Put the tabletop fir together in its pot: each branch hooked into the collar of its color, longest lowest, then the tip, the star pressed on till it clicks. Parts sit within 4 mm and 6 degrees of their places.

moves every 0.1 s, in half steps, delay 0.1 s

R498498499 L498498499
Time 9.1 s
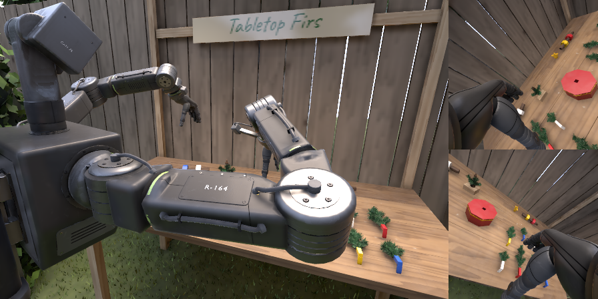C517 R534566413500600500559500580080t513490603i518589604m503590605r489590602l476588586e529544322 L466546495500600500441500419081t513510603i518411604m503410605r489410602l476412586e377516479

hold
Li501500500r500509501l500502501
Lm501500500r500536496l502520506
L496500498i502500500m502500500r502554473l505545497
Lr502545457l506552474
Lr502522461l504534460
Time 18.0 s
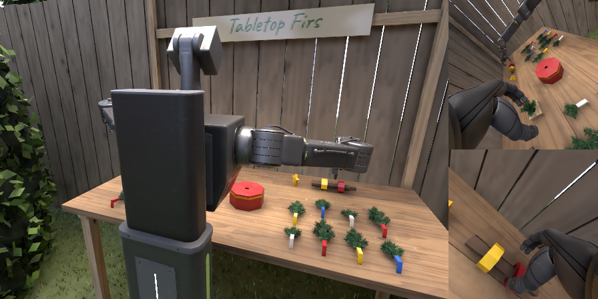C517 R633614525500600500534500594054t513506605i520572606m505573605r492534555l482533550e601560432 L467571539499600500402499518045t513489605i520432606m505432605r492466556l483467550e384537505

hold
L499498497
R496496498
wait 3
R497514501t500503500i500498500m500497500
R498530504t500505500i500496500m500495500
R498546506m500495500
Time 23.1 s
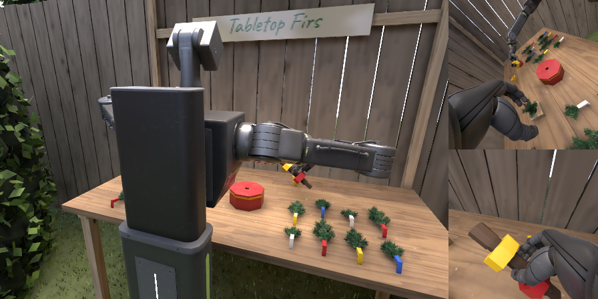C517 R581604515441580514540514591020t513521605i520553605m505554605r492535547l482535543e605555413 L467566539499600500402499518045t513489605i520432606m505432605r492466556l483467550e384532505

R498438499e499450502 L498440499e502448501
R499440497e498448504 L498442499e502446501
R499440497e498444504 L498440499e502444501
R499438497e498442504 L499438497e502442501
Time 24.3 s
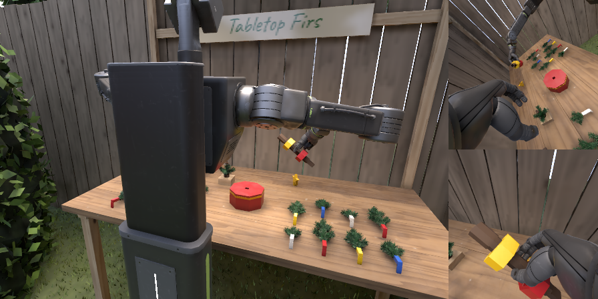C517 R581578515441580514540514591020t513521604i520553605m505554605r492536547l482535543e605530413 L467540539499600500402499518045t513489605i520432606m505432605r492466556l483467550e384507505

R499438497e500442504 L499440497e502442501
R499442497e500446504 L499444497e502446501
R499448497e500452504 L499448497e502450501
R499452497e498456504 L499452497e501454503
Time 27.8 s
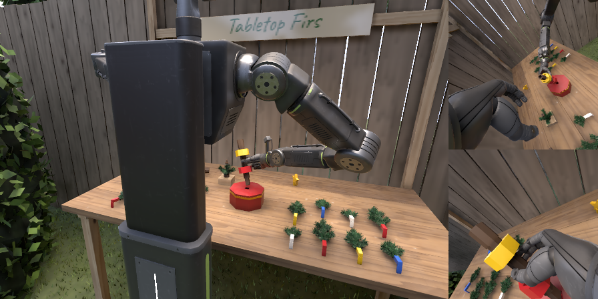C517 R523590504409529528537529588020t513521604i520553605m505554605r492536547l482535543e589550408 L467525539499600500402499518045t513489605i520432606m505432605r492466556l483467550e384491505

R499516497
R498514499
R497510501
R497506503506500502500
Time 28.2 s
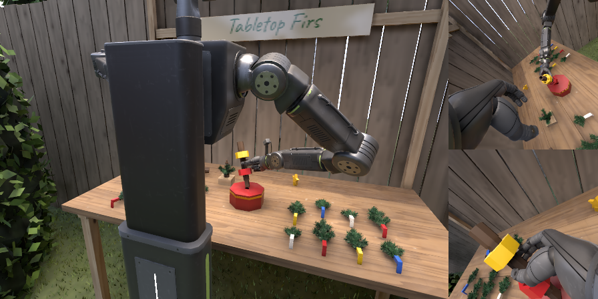C517 R523593504409529530538529588020t513521604i520553605m505554605r492536547l482535543e587552408 L467525539499600500402499518045t513489605i520432606m505432605r492466556l483467550e384491505

R497502503511500505500
R502498494524500510500
R507498483534500516500
R515498469542500519500
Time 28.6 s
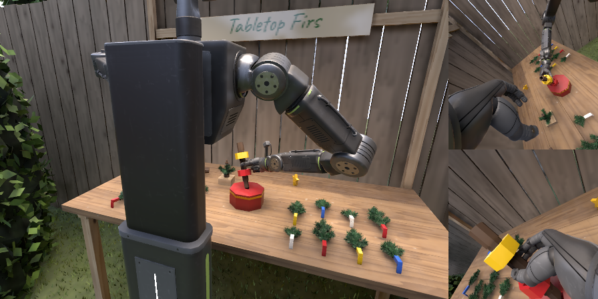C517 R522593504408524531537524590020t513521604i520553605m505554605r492536547l482535543e587552407 L467525539499600500402499518045t513489605i520432606m505432605r492466556l483467550e384491505

R516500461546500521500
R517502457546500521500
R517506459542500519500
R514510467529500514500
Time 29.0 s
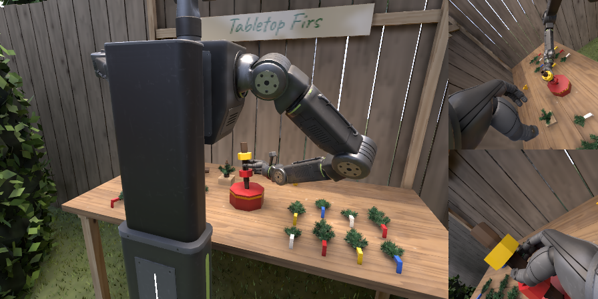C517 R525593499407506535535506593020t514521604i520554605m505553605r492536547l482535543e586553405 L467525539499600500402499518045t513489605i520432606m505432605r492466556l483467550e384491505

R507512477
R503510486
hold
R500500496502500501500
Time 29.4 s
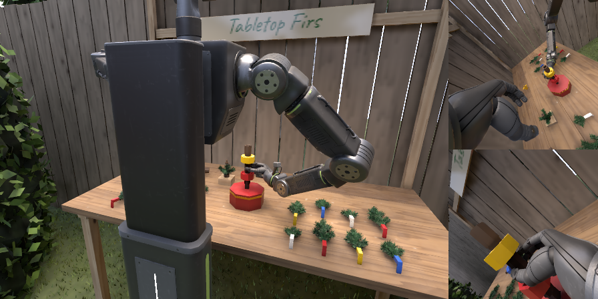C517 R526595496406498535535498594020t514521604i520553605m505553605r492536547l482535543e585555405 L467525539499600500402499518045t513489605i520432606m505432605r492466556l483467550e384491505

hold
hold
hold
R501508498
R501516498
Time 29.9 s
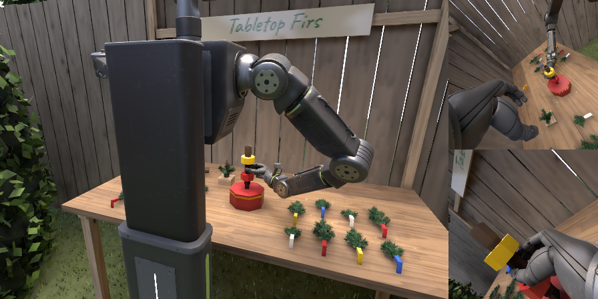C517 R526595495406498535535498594020t514521604i520553605m505553605r492536547l482535543e584555405 L467525539499600500402499518045t513489605i520432606m505432605r492466556l483467550e384491505

R501522498
R501524498
R501522498
R501518498
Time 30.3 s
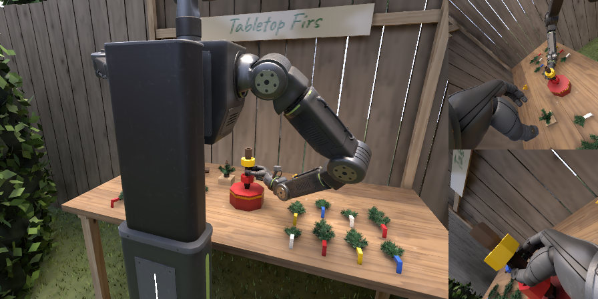C517 R527598495406498535535498594020t514521604i520553605m505553605r492536547l482535543e583556406 L467525539499600500402499518045t513489605i520432606m505432605r492466556l483467550e384491505

hold
hold
hold
hold
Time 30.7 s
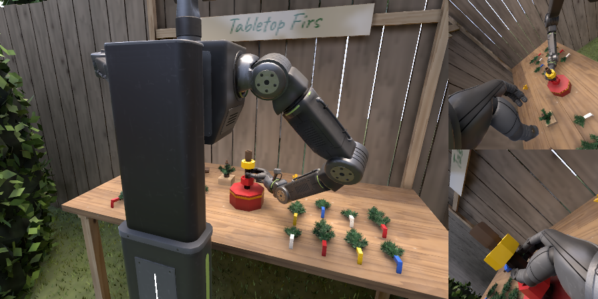C517 R527600495406498535535498594020t514521604i520553605m505553605r492536547l482535543e582557407 L467525539499600500402499518045t513489605i520432606m505432605r492466556l483467550e384491505

Rt500505499i499497499m500498499 L500514494
Rt499500500i499500500m500499500 L501532487
Rt500499500i500501500m500501500 L501554481501502498500
Rt500499500i500502500m500502500 L501570477501504498500
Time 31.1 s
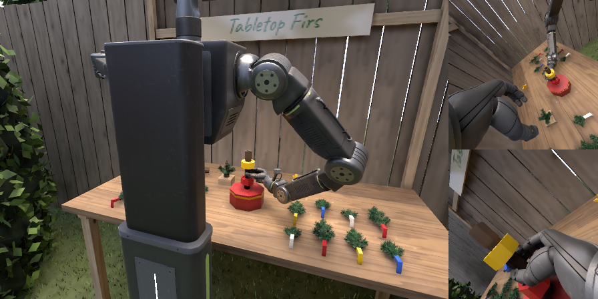C517 R527600495406498535535498594022t514520605i520554606m506554605r492536547l482535543e582557407 L467529538499600500402500518045t513489605i520432606m505432605r492466556l483467550e383492505

Rt500498500i501503500m500503500 L500578474
R503500497t500497500i500503500m500503500 L501582472500504500500
R514500493t499492500i500510500m500510500r500499503l500499502 L501584470500504500500
R529500488t499491500i500511500m500512500l501498503 L501586470500504500500
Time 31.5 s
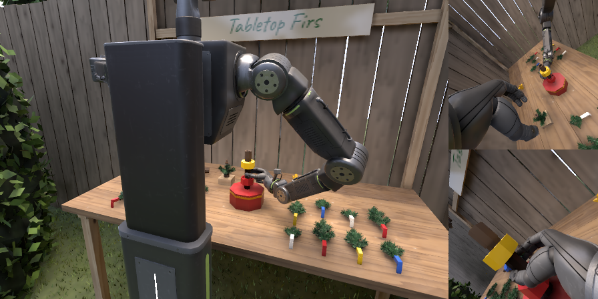C517 R528600495406498535535498594034t514515605i520561606m506561605r492535548l482534544e583557407 L467544534500600500402500520045t513489605i520432606m505432605r492466556l483467550e382497504

R551498480501498498500t499494500r500498506l501498505 L500586470500504500500e496526498
R568494476502496494500r500499503l500499502 L500586470501504498500e499522497
R574486478506490485500l500500502 L500584470503506499500
R571476486509484478500r500500502l500500501 L500586470
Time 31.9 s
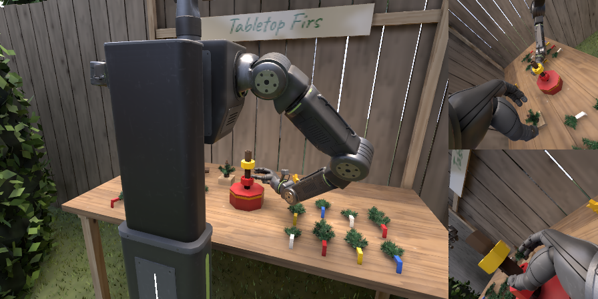C517 R536600492406500534533496594045t513510605i520568606m506568605r492534552l482533547e587552406 L468556530500600500402500522045t513489605i520432606m505432605r492466556l483467550e381501503

R561468495510478470500l501499502 L501584470
R552464500513476464500l500500501 L501586470500504500500
R544462503514474460500r500500502l500500502 L500586470500504500500
R542460504515472459500 L500586468501506498500
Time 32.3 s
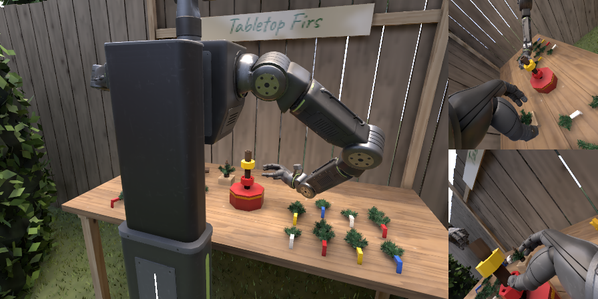C517 R545596491404515523520485597045t513510605i520568606m506569605r492534554l482533549e593544407 L468569526500600501403500524045t513489605i520432606m505432605r492466556l483467550e381506504

R540458503515472459500 L500584470
R540458501515472459500 L500584468501504498500e514526508
R539460501514472460500 L500584470500504500500e516526509
R539460501514472460500 L500584470502504501500
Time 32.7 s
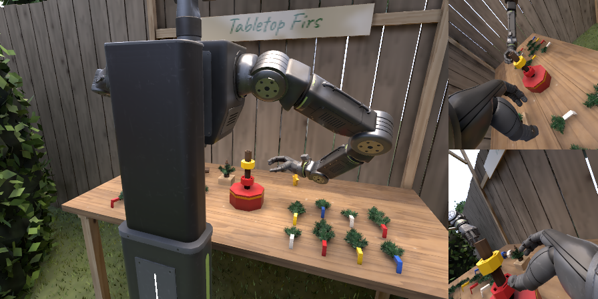C517 R551590492407535510501475597045t513510605i520568606m506569605r492534555l482533550e598535409 L468583521501600501404501527045t513489605i520432606m505432605r492466556l483467550e383510504

R536458502514474460500 L500586470502504501500
R536458502515474459500 L500586470503504499500
R534458501515472459500 L500584470501504498500
R537458500515472459500 L500584470501504498500
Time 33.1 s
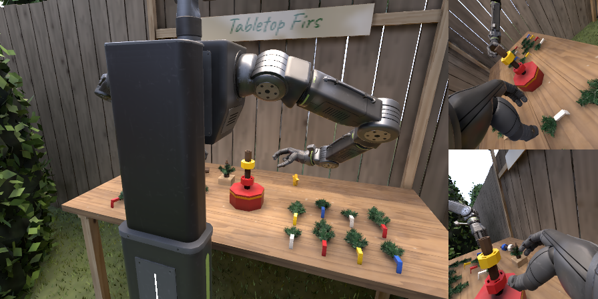C517 R557584492416554501482470594045t513510605i520568606m506569605r492534555l482533550e601527410 L468596517501600501404500529045t513489605i520432606m505432605r492466556l483467550e385516505

R536458502515472459500 L502584468501504498500
R536458502514474460500 L501582470503504499500e526538506
R536456502514474460500 L500572474
R538456503514474460500 L498558478502504501500
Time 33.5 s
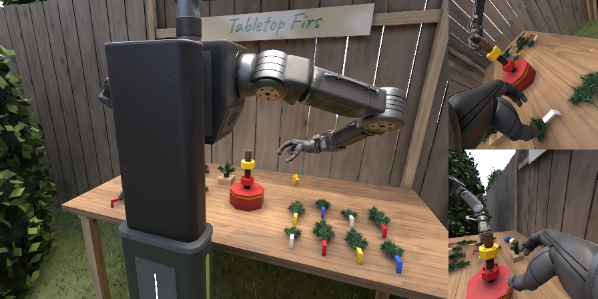C517 R564578492432573494459469586045t513510605i520568606m506569605r492534555l482533550e603521411 L469611512501600502405501531045t513489605i520432606m505432605r492466556l483467550e389522506

R538456503513472458500 L498538484
R538456503513472458500
R538454503513472458500
R540454503515472459500
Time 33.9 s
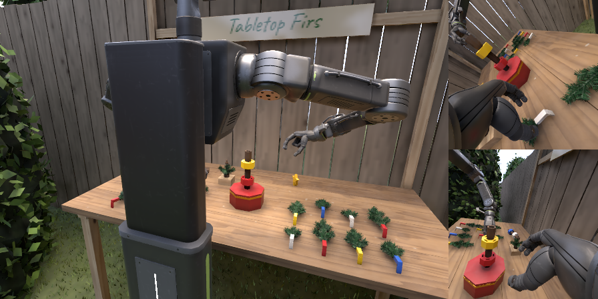C517 R570573492449586491443474578045t513510605i520568606m506569605r492534555l482533550e604515411 L468614511501600502405500532045t513489605i520432606m505432605r492466556l483467550e390525506

R543452505514472460500
R543452505514474460500
R545452506515474459500
R547452506515474459500
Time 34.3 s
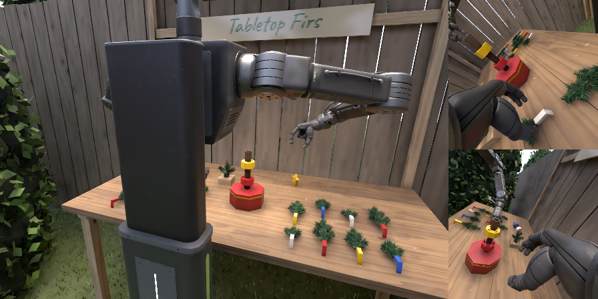C517 R578566493470595493427482566045t513510605i520568606m506569605r492534555l482533550e605511411 L468614511501600502405500532045t513489605i520432606m505432605r492466556l483467550e390525506

R548452509513472458500
R550452510512474460500
R544456509512476466500
R536464506510482471500
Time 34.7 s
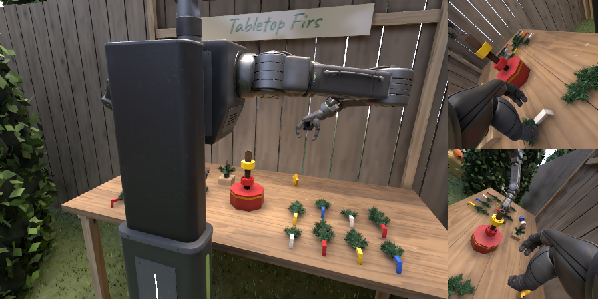C517 R586559495492600497416495555045t513510605i520568606m506569605r492534555l482533550e605508413 L468614511501600502405500532045t513489605i520432606m505432605r492466556l483467550e390525506

R523476503506488481500
hold
hold
hold
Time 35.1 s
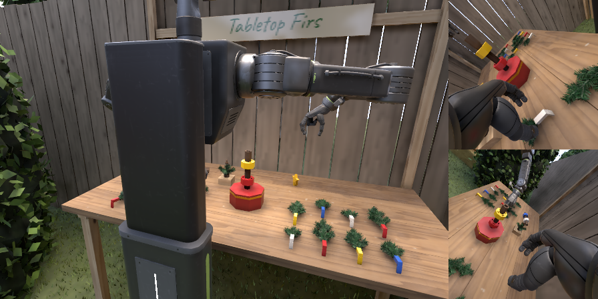C517 R589556496500600499413500550045t513510605i520568606m506569605r492534555l482533550e605507413 L468614511501600502405500532045t513489605i520432606m505432605r492466556l483467550e390525506

hold
L503514499t500497500i500503500m500503500
L507532499501502498500t500495500i500505500m500505500
L512548498t500495500m500505500
L512556498501504498500t500495500i500506500m500505500
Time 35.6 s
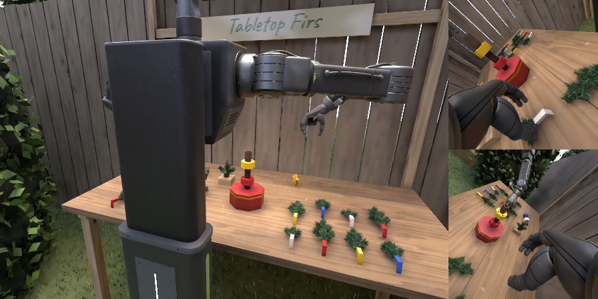C517 R590556496500600499413500550045t513510605i520568606m506569605r492534555l482533550e605507413 L469617511501600502405500533038t513486605i520435606m505435605r492466556l483467550e392527506

L510556497t500496500i500506500m500505500
L504550500502502501500t500496500i500506500m500505500
L503542499t500496500i500506500m500505500
L500534500t500496500i500506500m500505500
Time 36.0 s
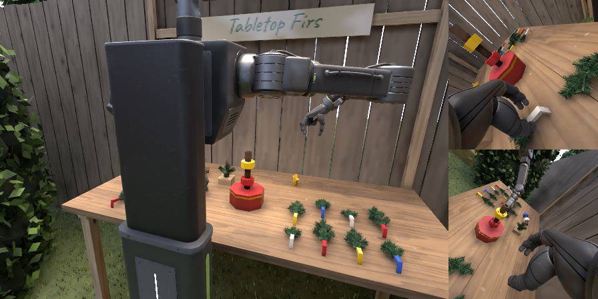C517 R590556496500600499413500550045t513510605i520568606m506569605r492534555l482533550e605507413 L471625511501600502406501534027t513481605i520442606m505441605r492466556l483467550e396533505

L499522497t500495500i500506500m500505500
R498498499 L498512499t500495500i500506500m500505500
Lt500495500i500506500m500505500
Lt500495500i500506500m500505500
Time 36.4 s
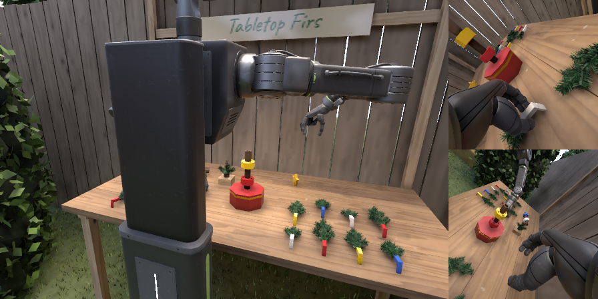C517 R590556496500600499413500550045t513510605i520568606m506569605r492534555l482533550e605507413 L471629511501600502406500534016t513476605i520449606m505447605r492466556l483467550e397535505

Lt500495500i500506500m500505500
Lt499499500m500505500
Li500501499m500505500
L498498499t500494498i499505498m500501499
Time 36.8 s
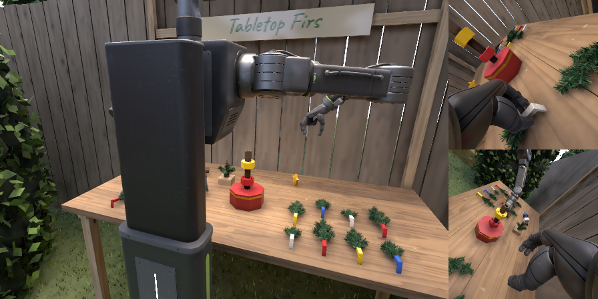C517 R590556496500600499413500550045t513510605i520568606m506569605r492534555l482533550e605507413 L471629511501600502406500534010t513475605i520453607m505452606r492466556l483467550e397535505

L499494502t501487496i499507498m500502498r500500498l500500499
L501488509t502481494i498509497m500504497l500500498
L510486528t502482494i498510496m499507496r500500497
L519488549l501500498e523502512
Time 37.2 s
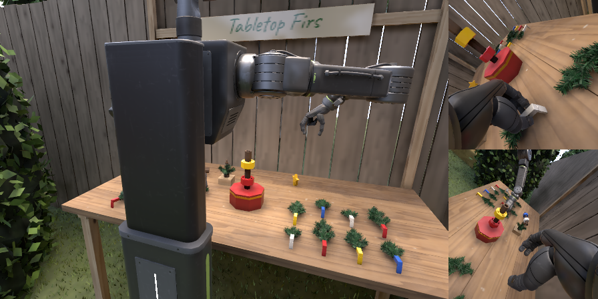C517 R590556496500600499413500550045t513510605i520568606m506569605r492534555l482533550e605507414 L471628512501600502406500534007t512473604i521454606m506451605r492466554l482467548e397535505

L525494566r500500498l501500498e536510513
L527498572r500500498e542514513
L520504558e538516507
L513508536t503483495r500500498l500500498
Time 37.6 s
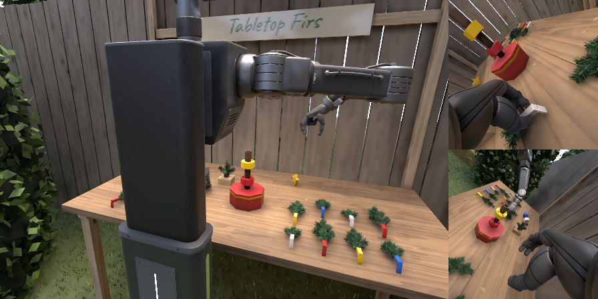C517 R590556496500600499413500550045t513510605i520568606m506569605r492534555l482533550e605507413 L475628522501600502406500534007t512473605i521454606m505452605r492467552l483467546e403537507

L506508518
hold
Lt504483494r500500498l500499498
hold
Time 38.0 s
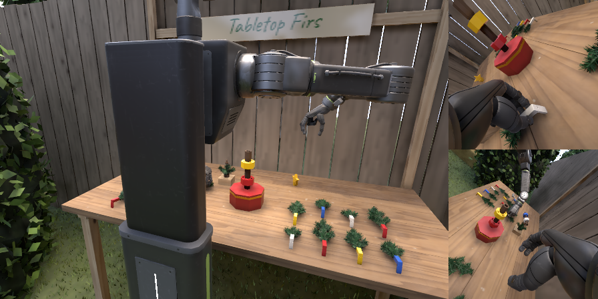C517 R590556496500600499413500550045t513510605i520568606m506569605r492534555l482533550e605507413 L476629525501600502406500534007t512473605i521454606m505452605r492467550l482467545e405538507

hold
R494512489502498501500 Lt503487496i497507498m500505498r500499499
R487526479 Lt501496499i499503499m500502499r500500501
R481544466503496499500 Lt500501500i500500499m500499500r500500501l500500501
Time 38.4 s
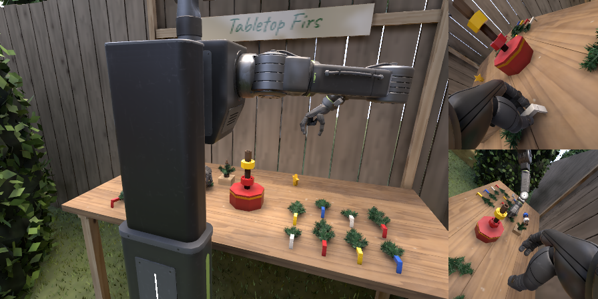C517 R589558495500600500413500549045t513510605i520568606m506569605r492534555l482533550e605507412 L476629525501600502406500534008t513473605i521453606m505452605r492466548l482466543e405538507

R476556458 Lt499502500i501499499
R474564453503494499500 Lt500501500i500498500m500498500
R470568451503494499500 L498496499t500502500i500498500m500497500
R471570449503494499500 L498484499t500505500i500493500m500494500r500500501l500501501
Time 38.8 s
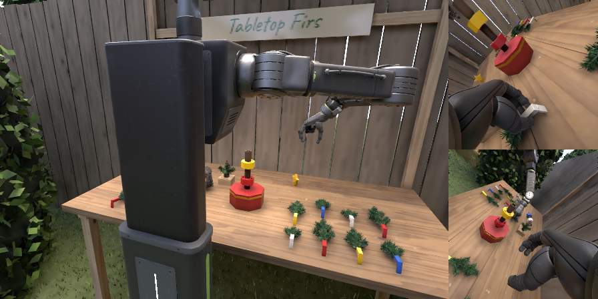C517 R586566490501600501412500548045t513510605i520568606m506569605r492534555l482533550e605508407 L476629525501600502406500534012t512475605i521452606m505450605r492467549l482466544e405538507

R471572449503494499500 L498466499t500509499i500487499m500489500r500500503l500500502
R474572448503494499500 L498440499500496500500t500513499i500483499m500485500r500500503l500500503
R476572449503494499500 L495420502500492500500t500516499i499482500m500482500l500500503
R476572447503494499500 L490408513498482499500t500511500i499487500r500500502e462436513
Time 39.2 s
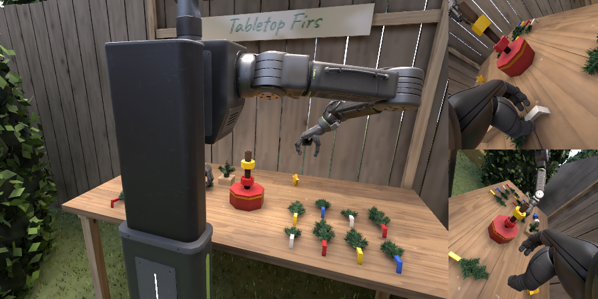C517 R582577482501600502411500545045t513510605i520568606m506569605r492534555l482533550e605510402 L476623525501600503406500533035t512485604i521438605m505437605r492467552l482466547e401533508

R476572447503494499500 L486408524498470499500
R476572449503494499500 L484416534498460499500r500500502l500500501
R476572447503494499500 L481428540498454499500r500500502l501501502
R476572449503494499500 L480438544499450497500
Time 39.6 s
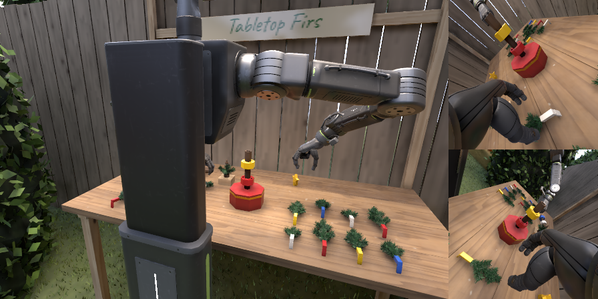C517 R579589474502600504409500542045t513510605i520568606m506569605r492534555l482533550e605511399 L474610529501600503402500518054t512494604i520428605m505427605r492467554l482466548e395523509

R476572447503494499500 L479448546499450497500
R476572449503494499500 L479454546499448497500
R476572447503494499500 L479460546498448499500e488456504
R476572449503494499500 L479466546500448500500e490462503
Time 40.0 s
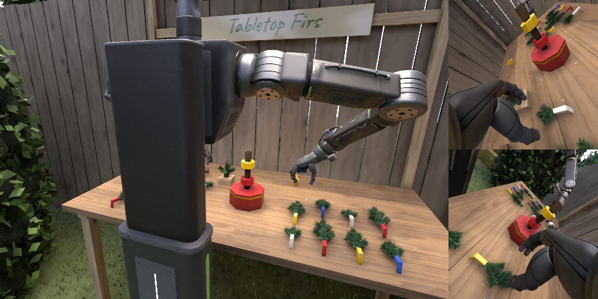C517 R575600466502600505408500539045t513510605i520568606m506569605r492534555l482533550e604514398 L471601537501600502400501490054t512494604i520428605m505427605r492467555l483467550e391516509

R477570450503494499500 L479470546500448500500
R480562455 L479476546500448500500
R482548465501496498500 L479480546499448497500
R488530476501498498500 L479486546501448498500
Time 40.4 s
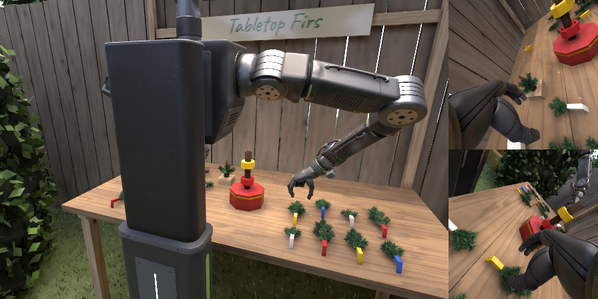C517 R571612459502600507407500536045t513510605i520568606m506569605r492534555l482533550e604517398 L467597545500600502408501460054t512494604i520428605m505427605r492467555l483467550e389513508

L479492546500448500500
L478496547500448500500
L478498547500448500500
R498500499 L478502547501448498500
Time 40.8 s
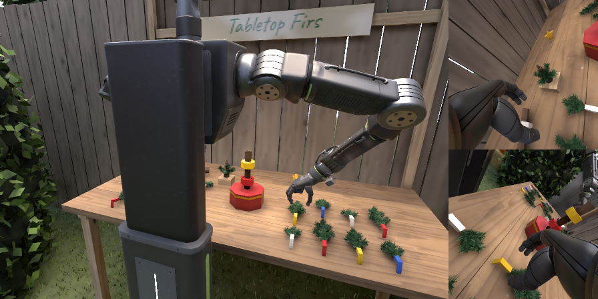C517 R571614457503600507407500536045t513510605i520568606m506569605r492534555l482533550e603517398 L465596551500600501420500439054t512494604i520428605m505427605r492467555l483467550e388517507

L477508545501448498500
L477512545501448498500
L477518545500448500500
L478522547500448500500
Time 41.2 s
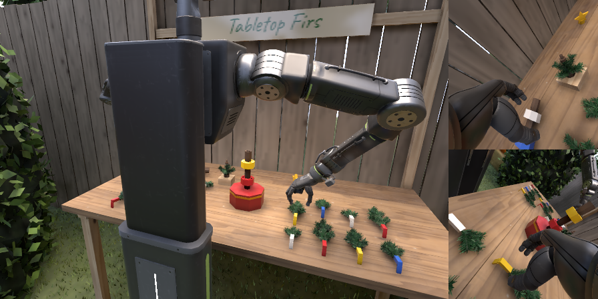C517 R571614457503600507407500536045t513510605i520568606m506569605r492534555l482533550e603517398 L461597558500600501440501420054t512494604i520428605m505427605r492467555l483467550e389521506

L479528546500448500500
L479534546502448501500e536528513
L479540546502448501500
L479548546502448501500
